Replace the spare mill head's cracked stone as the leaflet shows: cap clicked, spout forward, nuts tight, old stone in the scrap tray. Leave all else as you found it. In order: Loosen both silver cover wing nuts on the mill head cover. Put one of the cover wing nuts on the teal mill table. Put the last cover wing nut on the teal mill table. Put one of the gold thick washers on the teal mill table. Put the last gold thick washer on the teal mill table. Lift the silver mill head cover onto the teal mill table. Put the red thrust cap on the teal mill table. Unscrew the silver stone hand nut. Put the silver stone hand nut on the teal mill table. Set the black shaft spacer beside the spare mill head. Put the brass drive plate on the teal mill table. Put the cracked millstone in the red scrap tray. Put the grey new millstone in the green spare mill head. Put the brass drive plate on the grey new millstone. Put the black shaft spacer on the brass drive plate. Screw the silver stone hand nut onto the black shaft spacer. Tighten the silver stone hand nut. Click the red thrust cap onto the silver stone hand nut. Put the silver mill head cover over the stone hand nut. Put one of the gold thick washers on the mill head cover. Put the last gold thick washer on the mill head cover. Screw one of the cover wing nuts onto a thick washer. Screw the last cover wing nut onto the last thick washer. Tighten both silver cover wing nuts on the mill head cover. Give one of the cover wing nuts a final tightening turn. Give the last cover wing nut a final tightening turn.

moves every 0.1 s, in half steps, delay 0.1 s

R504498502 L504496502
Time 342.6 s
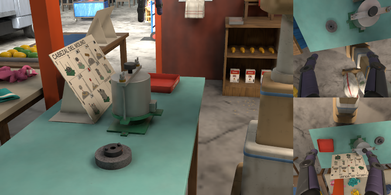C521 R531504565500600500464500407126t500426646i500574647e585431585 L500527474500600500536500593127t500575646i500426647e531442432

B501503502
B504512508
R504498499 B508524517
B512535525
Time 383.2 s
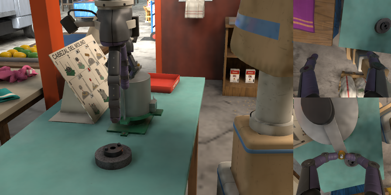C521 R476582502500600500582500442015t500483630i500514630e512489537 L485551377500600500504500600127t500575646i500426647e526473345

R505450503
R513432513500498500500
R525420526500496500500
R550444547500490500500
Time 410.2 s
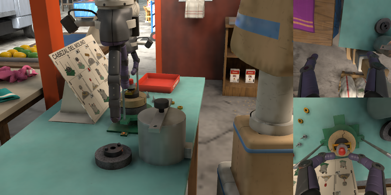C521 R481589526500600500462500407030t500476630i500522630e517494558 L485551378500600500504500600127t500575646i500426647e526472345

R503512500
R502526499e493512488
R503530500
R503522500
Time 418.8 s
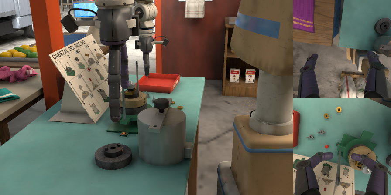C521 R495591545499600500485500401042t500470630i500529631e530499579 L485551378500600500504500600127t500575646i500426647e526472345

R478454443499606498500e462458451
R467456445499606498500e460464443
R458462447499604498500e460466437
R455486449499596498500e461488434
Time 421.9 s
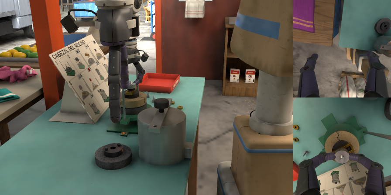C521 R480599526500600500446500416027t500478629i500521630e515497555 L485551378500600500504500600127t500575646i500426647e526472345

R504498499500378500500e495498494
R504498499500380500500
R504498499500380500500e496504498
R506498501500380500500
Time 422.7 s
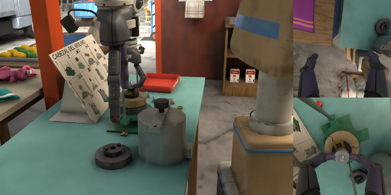C521 R481599526500600500587500450027t500477629i500521630e515496555 L485551378500600500504500600127t500575646i500426647e526472345

R504498502500380500500e499508498
R504498502500380500500
R504498502500380500500e498500494
R504498502500378500500e497506500
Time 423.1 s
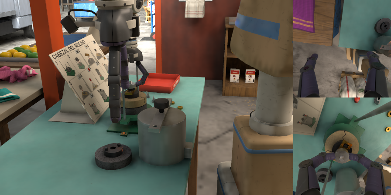C521 R481598526500600500589500545027t500477629i500521630e515496555 L485551378500600500504500600127t500575646i500426647e526473345

R504498502500380500500e499508496
R504498502500378500500
R504498502500380500500e498504497
R504498502500378500500
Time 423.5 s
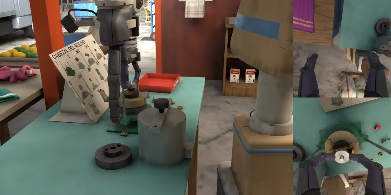C521 R481598526500600500535500594027t500477629i500521630e515495554 L485551378500600500504500600127t500575646i500426647e526473345

R504498502500378500500
R503498500500380500500
R503498500500406500500
R504498502500450500500
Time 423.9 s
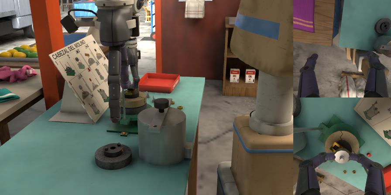C521 R481598526500600500443500582027t500477629i500521630e515493552 L485551377500600500504500600127t500575646i500426647e526473345

hold
R504498502500498500500
hold
hold
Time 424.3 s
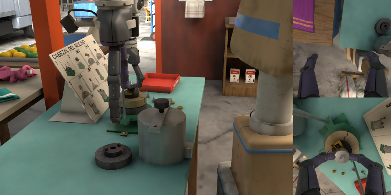C521 R481598526500600500432500574027t500477629i500521630e515492552 L485551378500600500504500600127t500575646i500426647e526473345

R504498502498504501500t500512494i500481490
R504498502500506500500t500499500i500499500
R504498502500516500500t500498500i500502500
R503498500500530500500t500496500i500504500
R503498500500564500500t500495500i500505500
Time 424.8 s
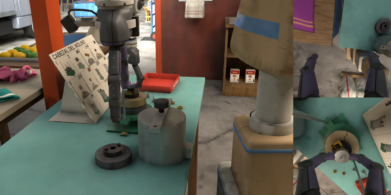C521 R481598526500600500436500577030t500476630i500523631e515492552 L485551377500600500504500600127t500575646i500426647e526473345

R501498502500598500500i500504500
R504498502500614500500t500499501
R504498502501618502500i500501500
R503498500501616502500t500501500
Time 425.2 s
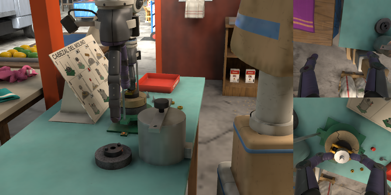C521 R481598526500600500503500600039t500472630i500528631e516497556 L485551378500600500504500600127t500575646i500426647e526473345

R503498500500618500500i500499500
R503498500500618500500
R503498500500618500500
R503498500500616500500
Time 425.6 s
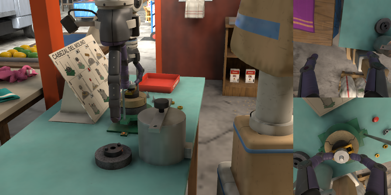C521 R481599526500600500576500565038t500472630i500527631e516502558 L485551378500600500504500600127t500575646i500426647e526473345

R504496499500620500500
R504498499500620500500e502514499
R503498500500618500500
R500498500500618500500
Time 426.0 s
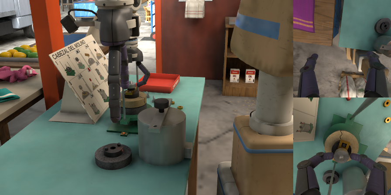C521 R481599526500600500599500485038t500472630i500527631e517506559 L485551378500600500504500600127t500575646i500426647e526473345

R503498500500618500500e499508496
R503498500500620500500
R502496499500620500500e497500492
R503498500500618500500e497494492
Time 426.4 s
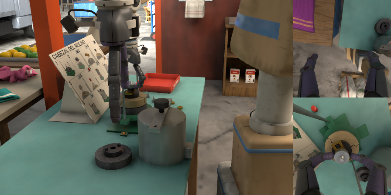C521 R481599526500600500563500422038t500472630i500527631e517507559 L485551378500600500504500600127t500575646i500426647e526473345

R503496500500618500500
R501496502500618500500e497500492
R501498502500618500500
R501498502498618501500e496498495
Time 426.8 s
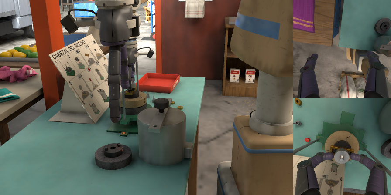C521 R480598526500600500473500404038t500472630i500527631e517507558 L485551378500600500504500600127t500575646i500426647e526473345

R504498502498620501500
R503496500500616500500e498498494
R504498502499618498500
R501498502500620500500e497496492
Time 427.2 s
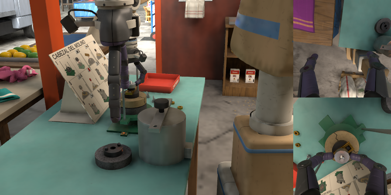C521 R480598526500600500410500456038t500472630i500527631e517508558 L485551378500600500504500600127t500575646i500426647e526473345

R502498503500612500500
R503496500500570500500
R504498502
hold
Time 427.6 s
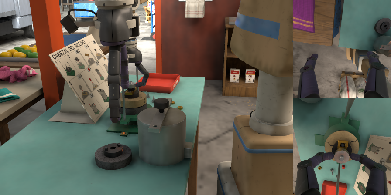C521 R480598526500600500402500519038t500472630i500527631e517508558 L485551378500600500504500600127t500575646i500426647e526473345

hold
Rt500505500i500495500
hold
Ri500495500
Rt500498500i500498500
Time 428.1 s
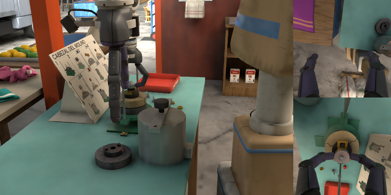C521 R480599526500600500402500519031t500476630i500523631e517508558 L485551378500600500504500600127t500575646i500426647e526473345

Rt500501499i500495498
Rt500504497i500491495
R503498500500496500500t500508497i500488494
R503496500498470501500t500507497
R504496499498438501500t500508497i500488495
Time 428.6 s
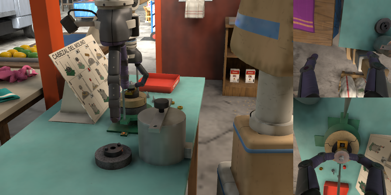C521 R480599526500600500401500510029t500476629i500521630e517508559 L485551378500600500504500600127t500575646i500426647e526473345

R504496499501408502500e497480492
R504496499501386502500
R504496499500376500500i500487495
R504496499500374500500
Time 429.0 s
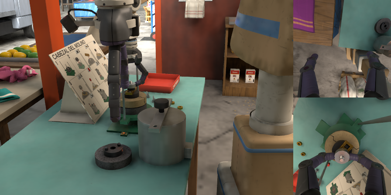C521 R480599526500600500414500449028t500477629i500522630e517505558 L485551378500600500504500600127t500575646i500426647e526472345

R504496499500374500500e490474485
R504496499500374500500
R504496499500374500500
R504496499500374500500
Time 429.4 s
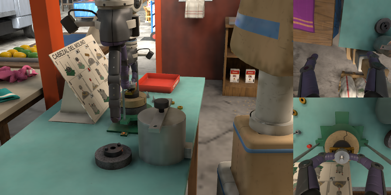C521 R480599526500600500496500400028t500477629i500521630e516499556 L485551378500600500504500600127t500575646i500426647e526473345

R506496501500374500500
R506496501500376500500
R504496502500374500500e496498495
R504496502501374502500
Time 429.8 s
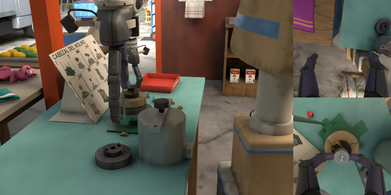C521 R481598526500600500569500427028t500476629i500521630e515496554 L485551378500600500504500600127t500575646i500426647e526473345

R504496502500378503500e500502500
R504496502500376500500e497504500
R504496502500374500500
R502496503500374500500e498500494
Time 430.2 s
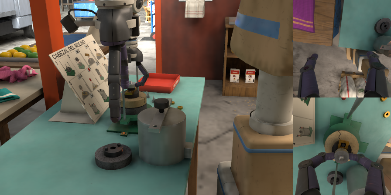C521 R481598526500600500598500518028t500476629i500521630e515496555 L485551378500600500504500600127t500575646i500426647e526473345

R502496503500374500500e499506498
R502496503498376501500
R501496502500374503500e499500496
R501496502501374502500e498504497
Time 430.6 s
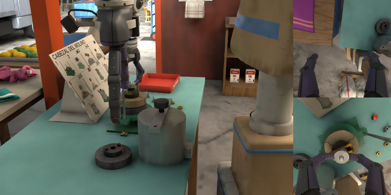C521 R481598526500600500557500582028t500476630i500521630e515496555 L485551378500600500504500600127t500575646i500426647e526473345

R501496502500374500500e497506500
R503496500500376500500
R503496500500374500500
R503496500500384500500
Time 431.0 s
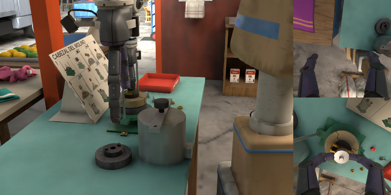C521 R481598526500600500460500592028t500476629i500521631e515494554 L485551378500600500504500600127t500575646i500426647e526473345

R503496500500426500500
hold
hold
R503496500498500501500
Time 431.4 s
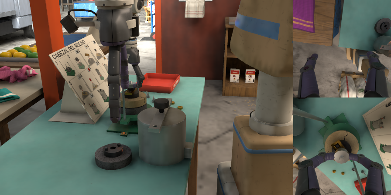C521 R480598526500600501433500574028t500476629i500521631e515492552 L485551378500600500504500600127t500575646i500426647e526473345

hold
hold
R503496500500502500500t500506498i500491496
R503496500500506500500t500502499i500497499
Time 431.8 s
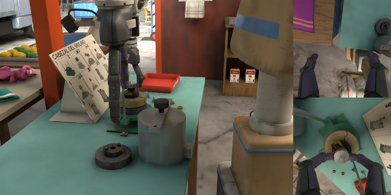C521 R480598526500600500433500574028t500476630i500521631e515492553 L485551378500600500504500600127t500575646i500426647e526473345

R503496500500514500500t500499500i500501500
R503498500500530500500t500497500i500503500
R503498500500564500500t500495500i500504500
R504498502500598500500
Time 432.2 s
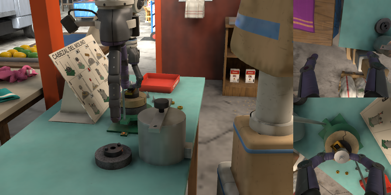C521 R480598526500600500454500589035t500473630i500525631e515494554 L485551378500600500504500600127t500575646i500426647e526473345

R504498502500612500500t500498500
R504498502500620500500t500501500i500502500
R506498501500618500500
R506498501500618500500
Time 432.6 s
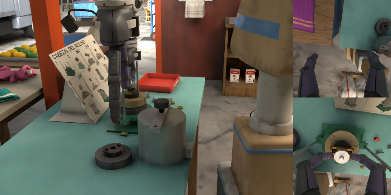C521 R481598526500600500534500594039t500472630i500527631e516499557 L485551378500600500504500600127t500575646i500426647e526473345

R503496500500618500500
R503498500500616500500i500500499
R503498500500618500500
R502498499500616500500
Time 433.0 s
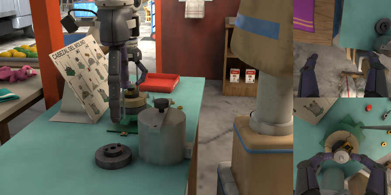C521 R481598526500600500593500537038t500472630i500527631e517504559 L485551378500600500504500600127t500575646i500426647e526473345

R502498499500618500500
R504498499500620500500
R503498500500618500500e498506494
R503498500500618500500e497492492
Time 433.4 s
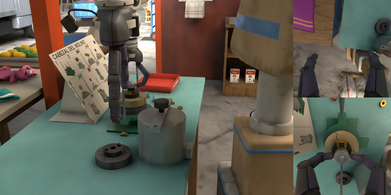C521 R481598526500600500593500464038t500472630i500527630e517507559 L485551378500600500504500600127t500575646i500426647e526473345

R502496499500618500500
R502496499500618500500e497502492
R501498502500618500500e495490491
R501496502500616500500
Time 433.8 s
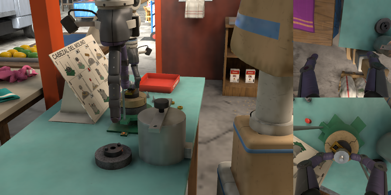C521 R481598526500600500525500403038t500472630i500527630e517506558 L485551378500600500504500600127t500575646i500426647e526473345

R503496500499618498500e498498494
R503498500499618498500e497500492
R501498502498620501500e496494495
R501498502501620502500e498498494
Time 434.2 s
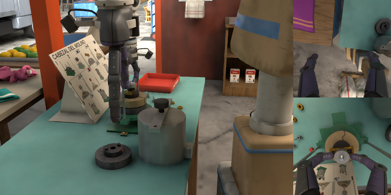C521 R480598526500600500444500417038t500472630i500527630e517505558 L485551378500600500504500600127t500575646i500426647e526473345

R502496503500618500500e496502495
R503498500500616500500e499506496
R504498502500618500500e502504499
R504498502500612500500
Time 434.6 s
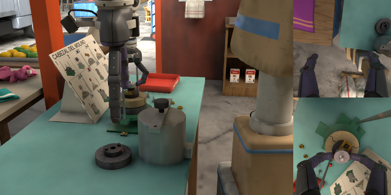C521 R480598526500600500403500477038t500472630i500527630e517505558 L485551378500600500504500600127t500575646i500426647e526473345

R504496502500570500500
R503498500
hold
hold
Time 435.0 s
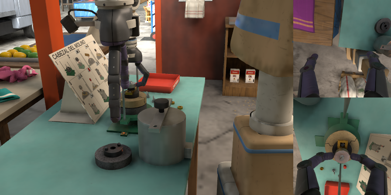C521 R480598526500600500402500519038t500472630i500527630e517507558 L485551378500600500504500600127t500575646i500426647e526473345

Rt500505500i500495500
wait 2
Rt500498500
Rt500501499i500496498
Rt500504497i500491496
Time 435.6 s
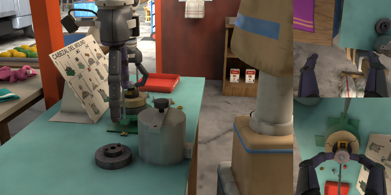C521 R480598526500600500402500519032t500474630i500523630e517507558 L485551378500600500504500600127t500575646i500426647e526473345

R504496502498496501500t500508497i500488495
R503496500498470501500
R503496500500438500500i500490497
R503496500501406502500t500504499i500494498e494478489
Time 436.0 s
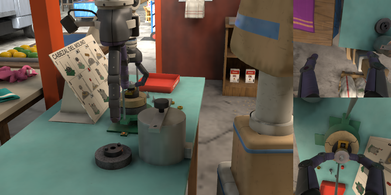C521 R480598526500600500400500505029t500476629i500522630e517507559 L485551378500600500504500600127t500575646i500426647e526473345

R504496499500386500500i500495498
R504496499500378500500i500493497
R503498500500378500500t500505498i500491497
R503496500500378500500t500506497i500490496
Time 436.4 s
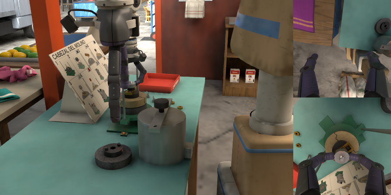C521 R480598526500600500427500431029t500476630i500522630e516502557 L485551378500600500504500600127t500575646i500426647e526473345

R503496500500374500500t500507497i500490495e490476485
R503496500500374500500t500508497i500488495
R503496500500374500500
R504496502500376500500
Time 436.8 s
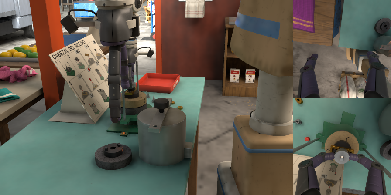C521 R481598526500600500519500402028t500476630i500521630e515497555 L485551378500600500504500600127t500575646i500426647e526473345

R504496499498374501500e498490494
R503496500500374500500e498500497
R504496502500376500500e499504498
R504496502500378500500e498504501
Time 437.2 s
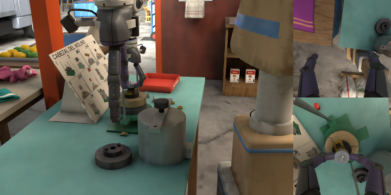C521 R481598526500600500588500453028t500476630i500521630e515496555 L485551378500600500504500600127t500575646i500426647e526473345

R504498502500374500500
R504498502500374500500e497504500
R503496500500374500500e497504500
R504496502500376500500
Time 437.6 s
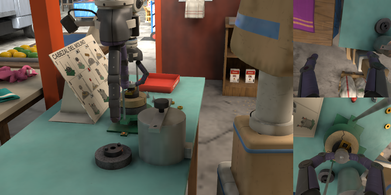C521 R481598526500600500596500529028t500476630i500521630e515495555 L485551377500600500504500600127t500575646i500426647e526473345

R504496502501376502500e498498494
R503496500500376500500e497506500
R503498500500376500500
R503496500498376501500e500506500
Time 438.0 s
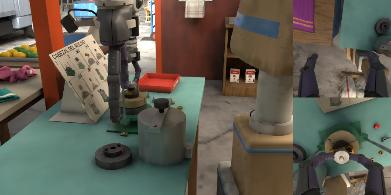C521 R481598526500600500526500596028t500476630i500521630e515495554 L485551378500600500504500600127t500575646i500426647e526473345

R503496500498376501500
R503498500500376500500
R503496500500384500500
R504496502500424500500
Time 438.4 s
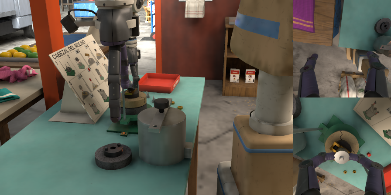C521 R480598526500600500451500587028t500477630i500521630e515494554 L485551378500600500504500600127t500575646i500426647e526473345

hold
hold
hold
Rt500504498i500494497
R504498502500506500500t500500499i500499500
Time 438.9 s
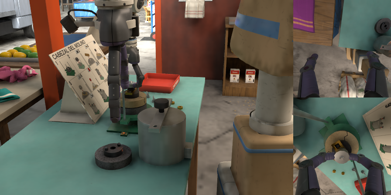C521 R480598526500600500433500574028t500476630i500521630e515492553 L485551378500600500504500600127t500575646i500426647e526473345

R504498502500516500500t500498500i500502500
R504498502500532500500t500496500i500503500
R504498502498564501500t500496500i500503500
R503498500498598501500
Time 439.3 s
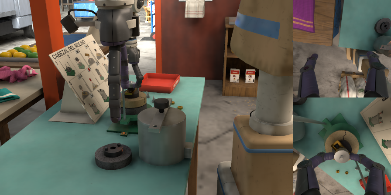C521 R481598526500600500446500584035t500473630i500525631e515493553 L485551377500600500504500600127t500575646i500426647e526473345

R504498502500616500500t500499500i500501500
R503496500500618500500i500502500
R503496500500618500500t500501500i500501500
R503498500500620500500
